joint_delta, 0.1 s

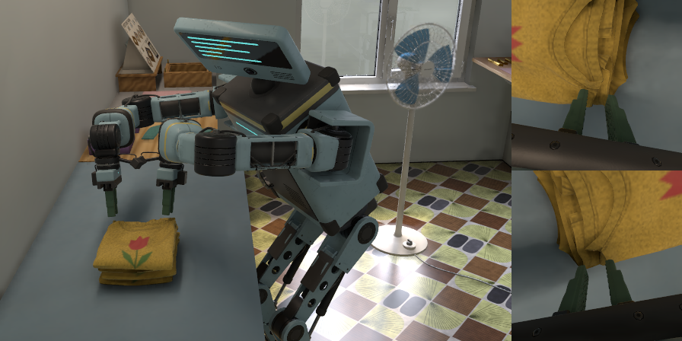R joints 114 27 -82 89 88 -80 -94, 572 -72 116, 8 25 -96, 42 87 26, 25. L joints 130 5 -100 105 -93 91 62, 432 -11 112, 21 19 -96, -57 -78 -28, 25. Torso joints 365. Base. Camera 910 1355 853, -45 -80 -40, -87 49 0

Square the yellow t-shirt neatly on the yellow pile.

R508469489467499478501500 L489529504515493477455500 B500500500
